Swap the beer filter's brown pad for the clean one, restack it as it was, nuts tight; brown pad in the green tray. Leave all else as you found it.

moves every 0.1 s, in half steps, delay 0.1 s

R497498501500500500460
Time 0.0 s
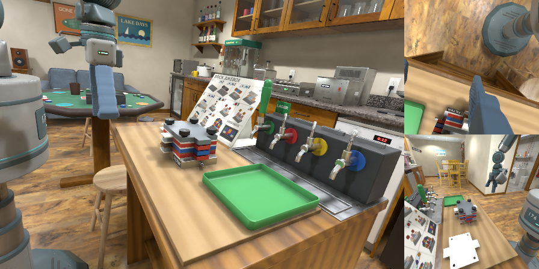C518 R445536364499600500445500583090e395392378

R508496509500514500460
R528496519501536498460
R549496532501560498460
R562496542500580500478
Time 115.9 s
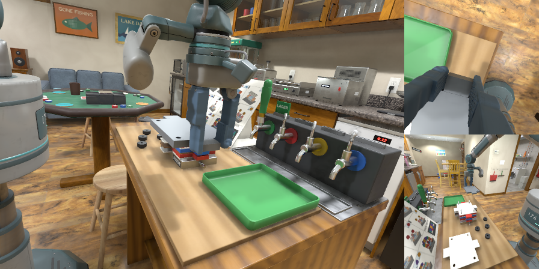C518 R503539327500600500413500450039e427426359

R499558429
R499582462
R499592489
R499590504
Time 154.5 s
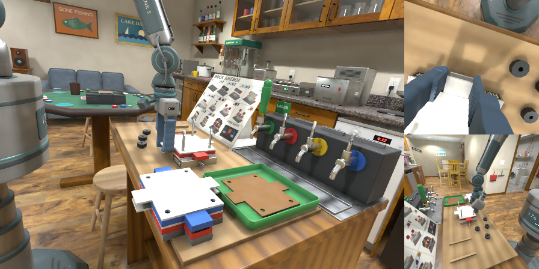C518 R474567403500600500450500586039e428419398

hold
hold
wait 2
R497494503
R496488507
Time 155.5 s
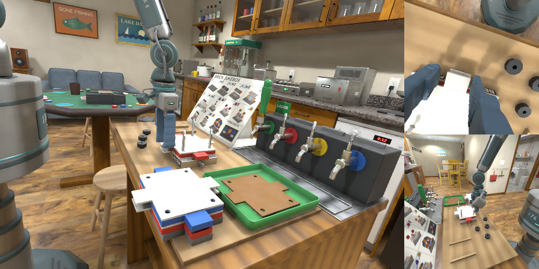C518 R473560403500600500447500585051e422412398

R503400457498452499500
R514424421497446501500
R529458392499448502500
R536484377499450502500
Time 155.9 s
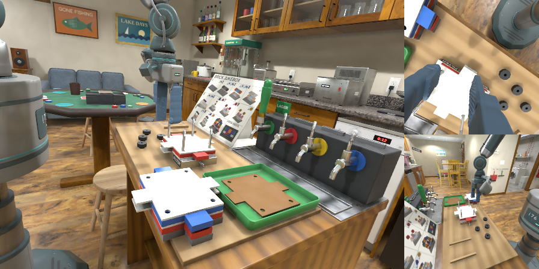C518 R475542395501600500424501565051e414404393

R538498371498452499500
R540498372498454499500
R540498370498454499500
R541498368498452499500
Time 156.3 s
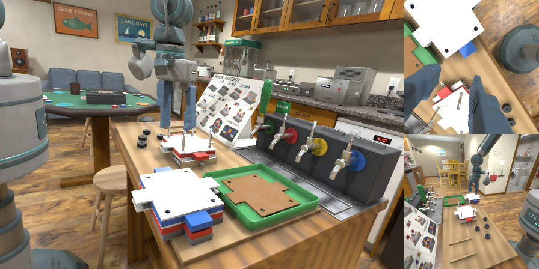C518 R485541365500600501404500529051e419410375

R540498370496452499500
R542498371496454499500
R544500371498454499500
R543508375498452499500
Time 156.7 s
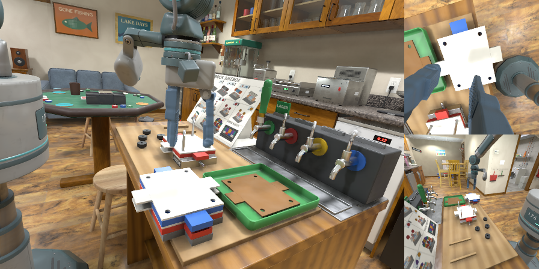C518 R493541340500600501400500499051e422417365

R533544399497448497500
R524578430497446497500
R513582464498458499500
R504564487498474499500
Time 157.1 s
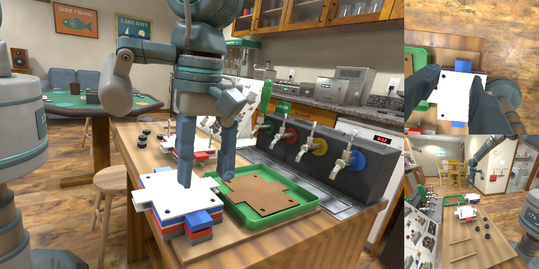C518 R501552317499600501409500458051e430437351

R500534500497486497500
hold
hold
hold
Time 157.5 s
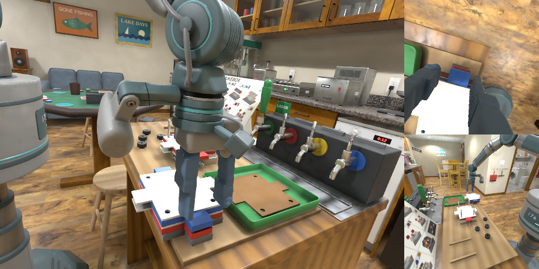C518 R502558316500600500414500450051e431439350

R497514501
R496528501
R496536501
R498532499
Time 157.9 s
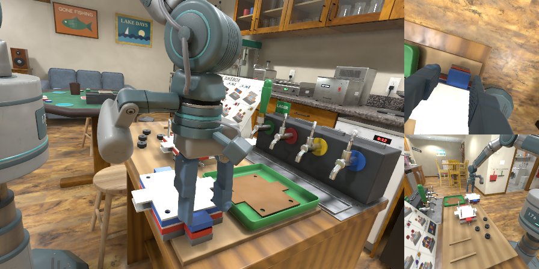C518 R501563316500600500413500450051e432442350

R501522503
R503510505
hold
R497498501
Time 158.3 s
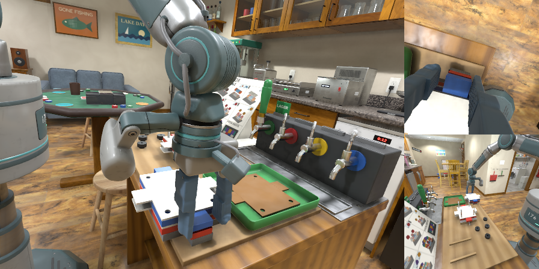C518 R502567317500600500413500450051e433445350

R498496499500500500460
R498498499500500500460
R497498501500500500460
hold
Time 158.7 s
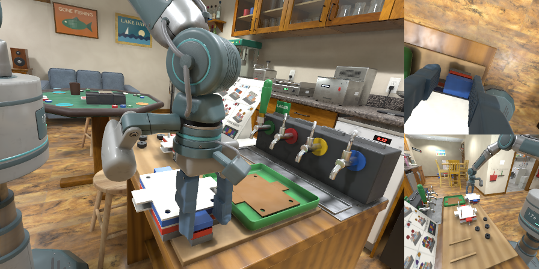C518 R502568317500600500413500450051e433445350

hold
R497496501500500500460
hold
hold
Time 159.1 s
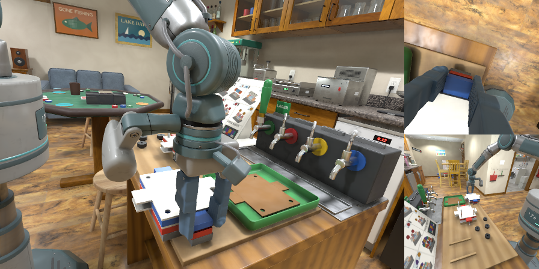C518 R502568317500600500413500450039e433445350

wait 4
R496494501
hold
hold
hold
R497480501
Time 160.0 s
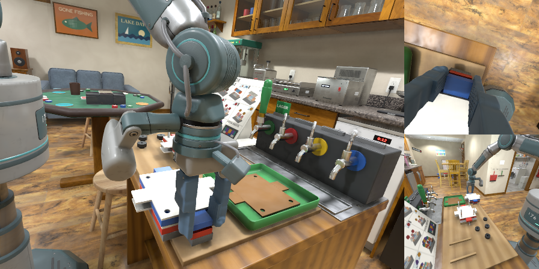C518 R502567317500600500413500450039e433445350

R497458501
R497426501
R497404503
R497396518
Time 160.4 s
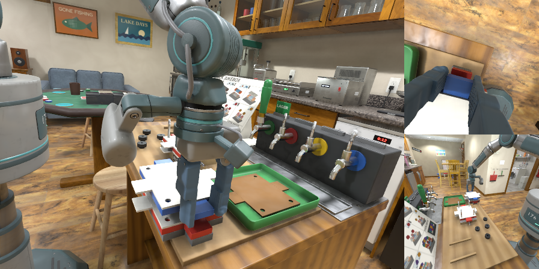C518 R502557317501600499413500450039e430436352

R496404541
R497434577
R496466608
R498486623
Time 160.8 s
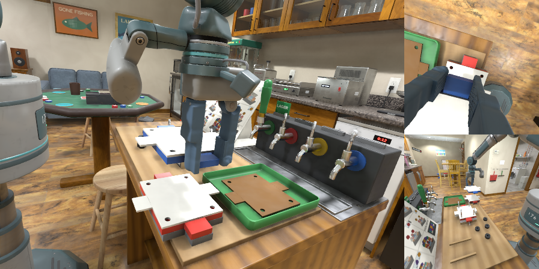C518 R502541325501600499413500450039e427426358

R497492625504500501500
R494496626
R494496626
R496496627
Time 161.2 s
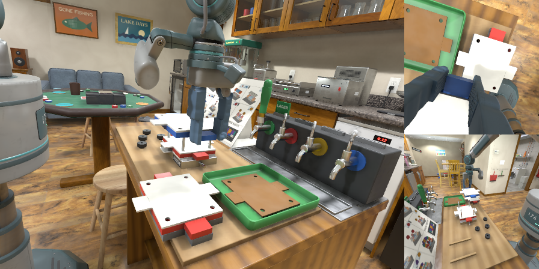C518 R502540352500600499413500450039e426419371

R497496625
R496504614
R496512595
R497522558
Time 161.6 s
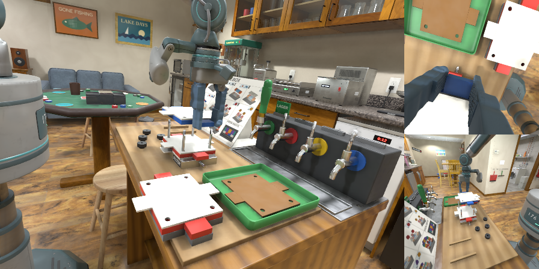C518 R502541378500600499413500450039e427417385

R497524522
R497514503
hold
hold
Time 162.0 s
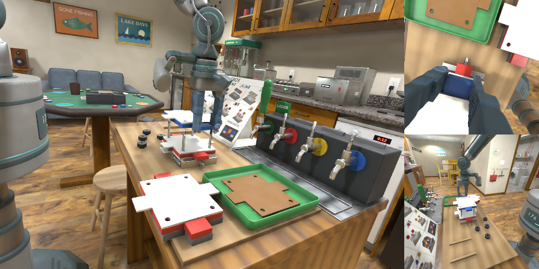C518 R501546386500600500413500450039e429419388

hold
R498502499
R498508499
R498512499
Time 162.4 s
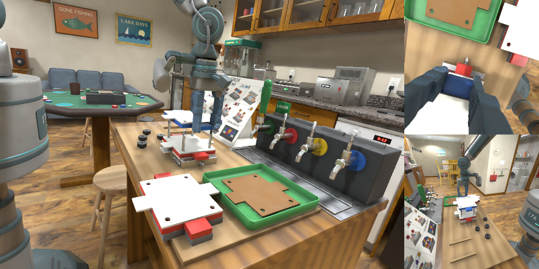C518 R501546386500600500413500450039e429419388

R497510501
R497510501
R497510501
hold
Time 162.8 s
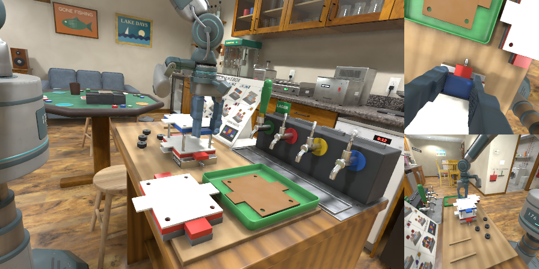C518 R501550386500600500413500450039e431422388

R496498501
hold
hold
R497500501
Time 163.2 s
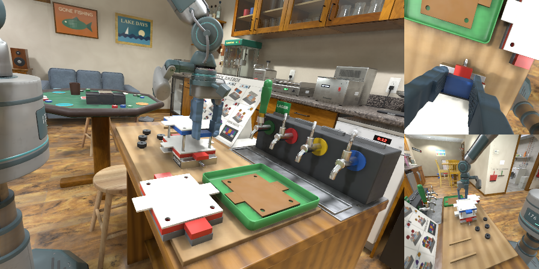C518 R501551386500600500413500450039e431422388

R497504501
R497510501
R496512501
hold
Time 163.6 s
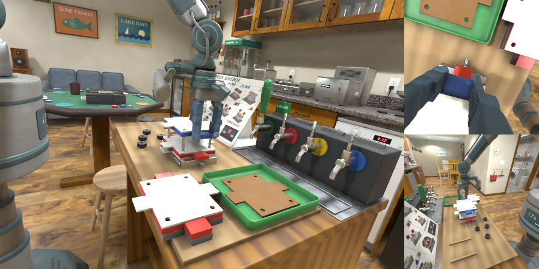C518 R501553386500600500413500450039e432423388

R497498501
hold
hold
R497508501
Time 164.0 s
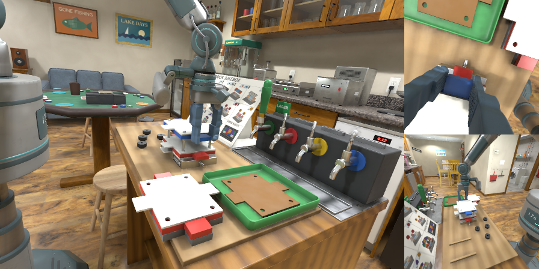C518 R501554386500600500413500450039e432423388

R497520501
R496528501
R496528501
R496524501
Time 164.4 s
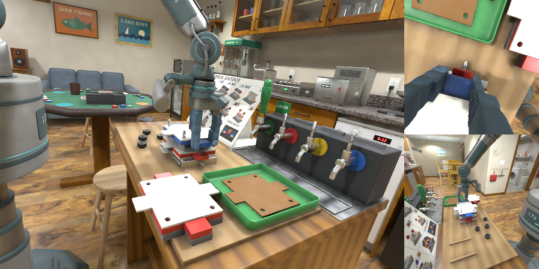C518 R501560386500600500413500450039e434427388

R497520501
R497512501
R497506501502500501512
hold
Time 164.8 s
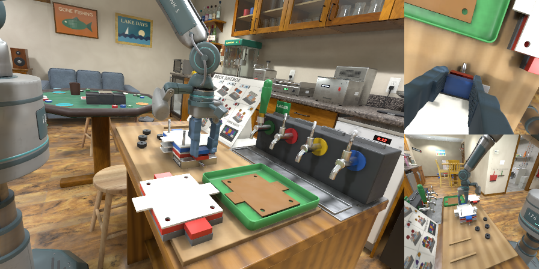C518 R501564386500600500413500450039e436429388

hold
hold
hold
hold
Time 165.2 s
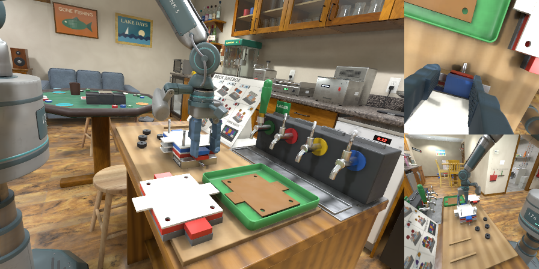C518 R501564386500600500413500450051e436430388

hold
hold
R494492498
R490486497
R492472498
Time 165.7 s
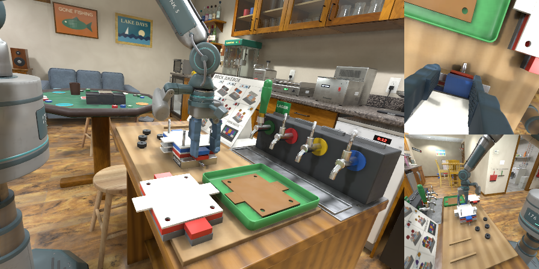C518 R501564386500600500413500450051e436429388

R496454499
R496422499
R497398489
R498410451
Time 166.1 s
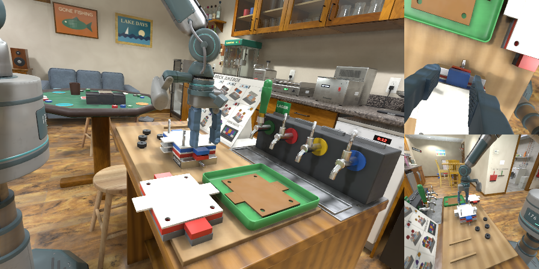C518 R500554385500600500413500450051e431423388

R499442410500500500500
R499472382
R499490374
R499498374
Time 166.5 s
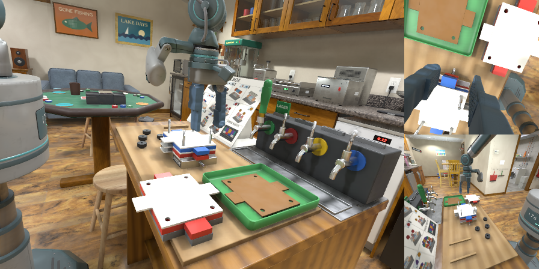C518 R501540369500600501413501450051e426417379

R497498374498500499500
R498496372
R497498374
R499506376
